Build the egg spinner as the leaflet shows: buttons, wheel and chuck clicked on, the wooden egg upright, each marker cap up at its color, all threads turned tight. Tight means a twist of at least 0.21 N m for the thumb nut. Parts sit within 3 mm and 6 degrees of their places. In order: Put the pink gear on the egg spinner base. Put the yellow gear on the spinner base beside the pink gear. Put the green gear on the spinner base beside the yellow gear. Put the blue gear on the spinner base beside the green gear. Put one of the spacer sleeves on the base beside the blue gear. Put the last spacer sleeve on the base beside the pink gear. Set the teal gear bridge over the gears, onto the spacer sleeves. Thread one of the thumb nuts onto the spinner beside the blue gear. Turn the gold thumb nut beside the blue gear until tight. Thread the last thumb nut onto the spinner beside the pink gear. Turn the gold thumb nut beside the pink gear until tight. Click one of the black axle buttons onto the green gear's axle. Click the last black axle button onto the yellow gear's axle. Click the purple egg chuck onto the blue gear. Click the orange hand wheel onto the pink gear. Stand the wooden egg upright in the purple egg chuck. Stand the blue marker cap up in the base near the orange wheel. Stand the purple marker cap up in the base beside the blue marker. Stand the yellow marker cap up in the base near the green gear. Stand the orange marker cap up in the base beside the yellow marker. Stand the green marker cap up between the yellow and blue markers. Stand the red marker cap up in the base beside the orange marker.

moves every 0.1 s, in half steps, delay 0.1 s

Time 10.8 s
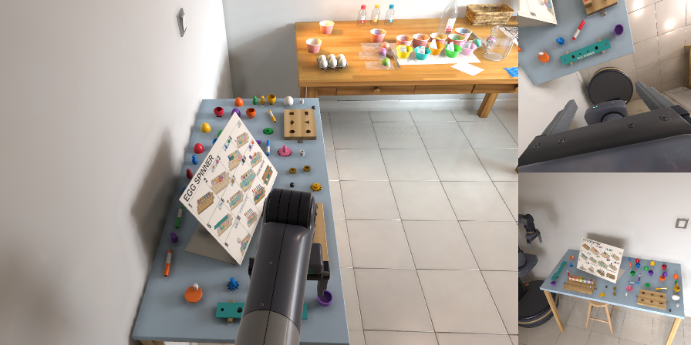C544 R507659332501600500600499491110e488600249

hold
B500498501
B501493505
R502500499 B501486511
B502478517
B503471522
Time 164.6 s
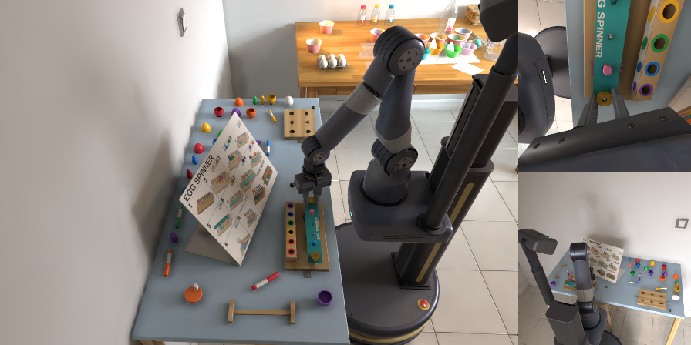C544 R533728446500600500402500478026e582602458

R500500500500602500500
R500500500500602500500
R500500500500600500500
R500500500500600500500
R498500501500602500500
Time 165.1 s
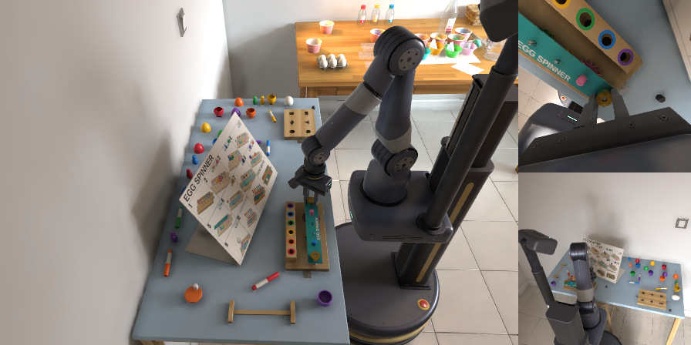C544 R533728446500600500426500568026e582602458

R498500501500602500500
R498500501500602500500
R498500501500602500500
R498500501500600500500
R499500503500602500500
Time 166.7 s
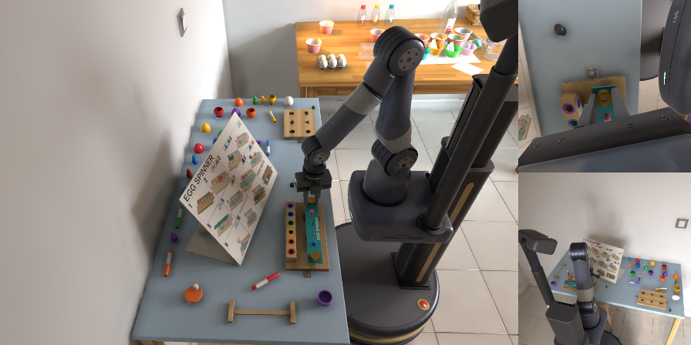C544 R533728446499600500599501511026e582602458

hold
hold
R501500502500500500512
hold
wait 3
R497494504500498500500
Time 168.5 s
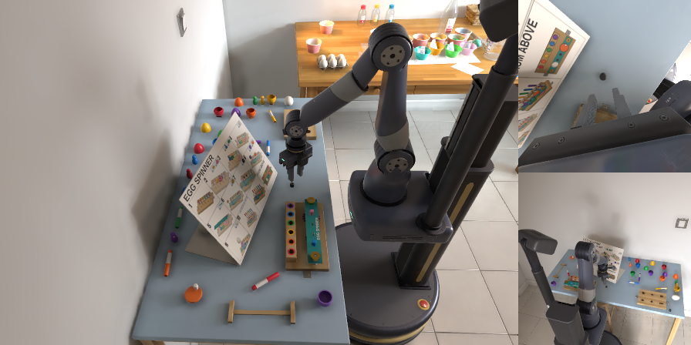C544 R522723473500600499579500561031e579602465

R492510517
R498506505503498501500
R501502502
R501500502500500500500
hold
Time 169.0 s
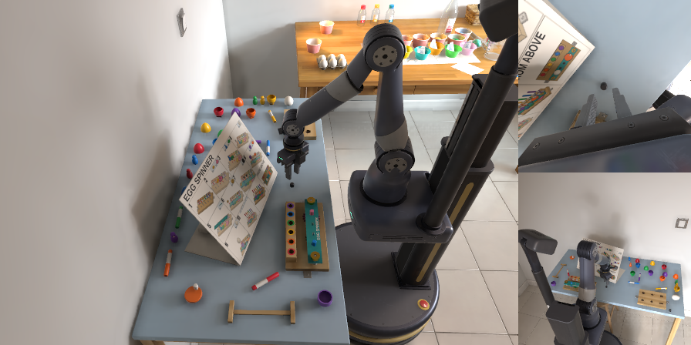C544 R520725477500600500575500566031e576603467

hold
R502502499500494500500
R502508499500486500500
R500516500500474500500
R499522498500460500500
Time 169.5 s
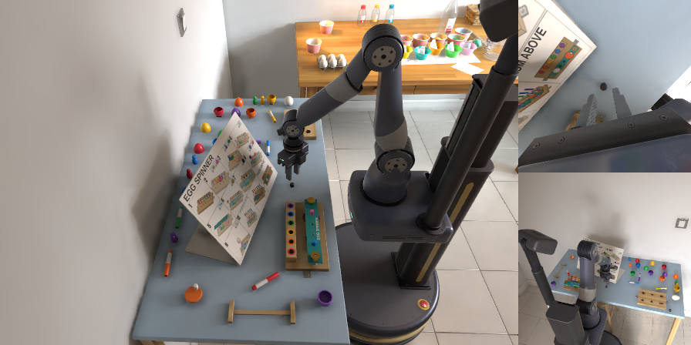C544 R520726477500600500570500572031e575603467

R499528498500454500500
R500532500500452500500
R500532500500460500500
R502532499500472500500
R502524499498484501500
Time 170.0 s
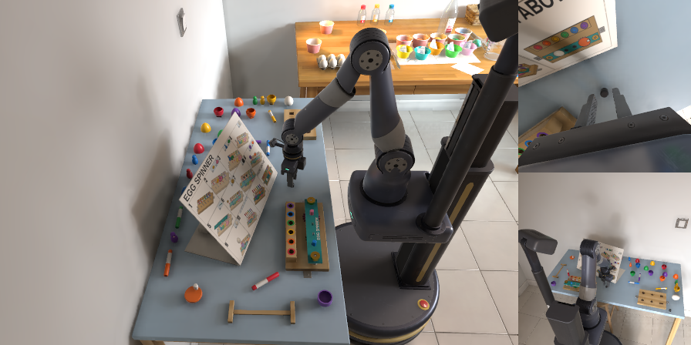C544 R520735476500600500536500593031e567606468

R500516500498494501469
hold
R501502502
hold
hold
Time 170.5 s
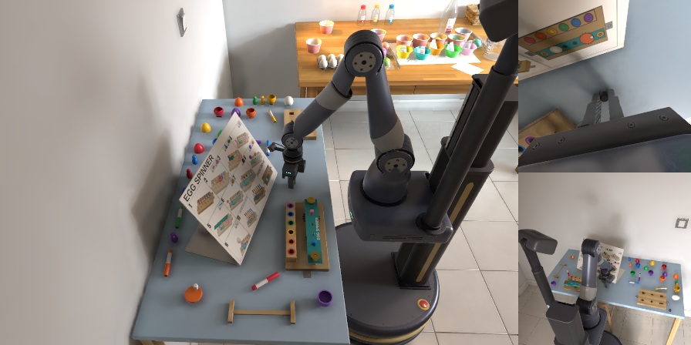C544 R520738476500600500532500595015e564608469

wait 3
R501492497500498500500
R503482492500496500500
R506466480500490500500
R508454465500484500500
R510442447500478500500
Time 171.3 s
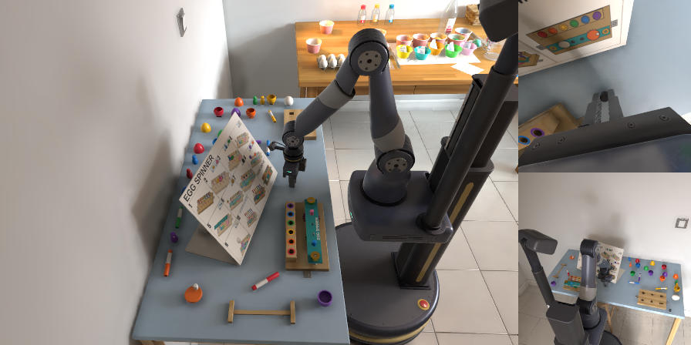C544 R520734474500600500528500596015e568606467

R512438432500472500500
R515446420500468500500
R518458412499466498500
R518474403497464499500
R519488396497464499500
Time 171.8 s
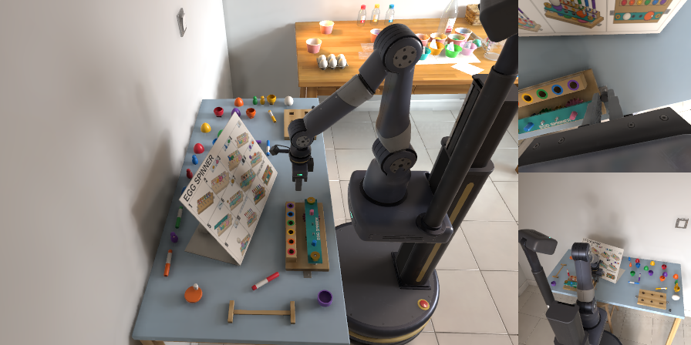C544 R524719455500600501502499600015e583601461

R521498395497466499500
R519506396497466499500
R519514400497466499500
R518520407499470498500
R514522427499476498500
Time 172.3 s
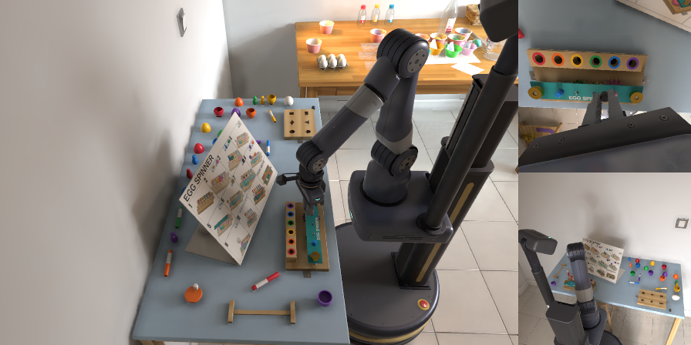C544 R529719426500600500469500595015e583602454

R510522447497482499500
R507518468498490501500
R504512485498496501500
R500506496
hold
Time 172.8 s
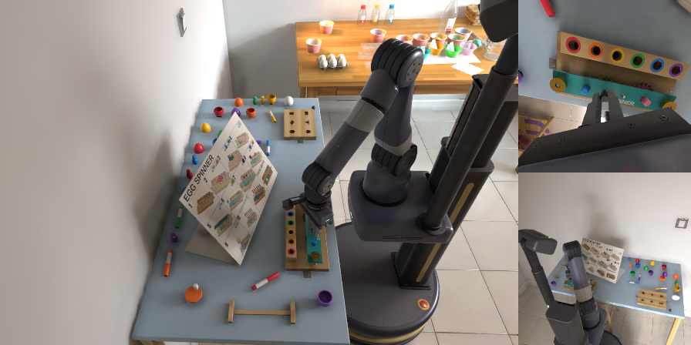C544 R531724413500600500456500590015e578604447

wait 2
R501500502
R501502502
R501506502
R501508502
R501510502
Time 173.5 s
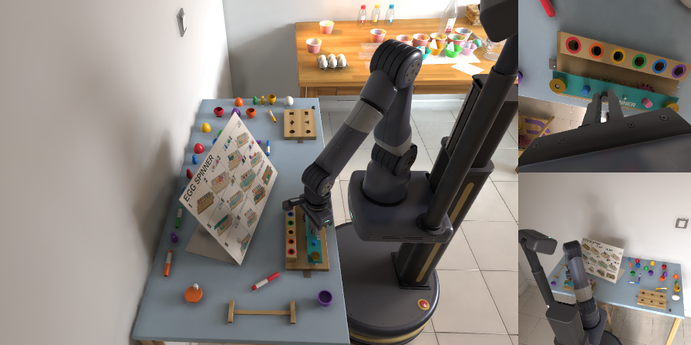C544 R531725413500600500456500590015e578604446

R501510502500498500500
R501508502
R501508502500500500500
R501510502
R501512502
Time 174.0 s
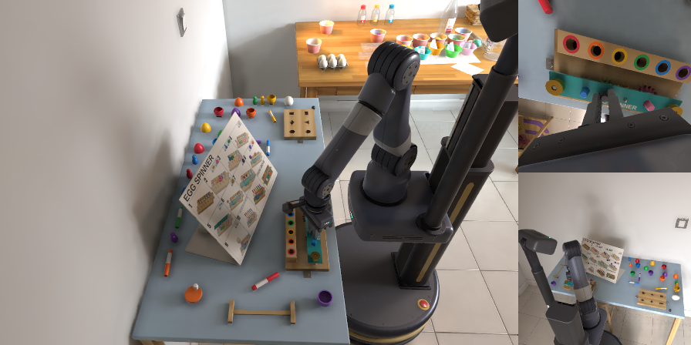C544 R531727413500600500455500589015e576605445

hold
R500500500
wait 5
R501498502
R501496502
R501494502
hold
hold
hold
hold
R501498502
hold
hold
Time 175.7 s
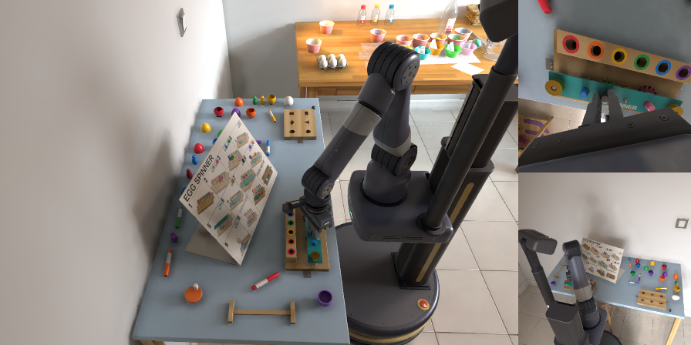C544 R531728413500600500455500589015e576605445

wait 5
R501500502500500500512
hold
hold
hold
R501496502
R501484502500502500500
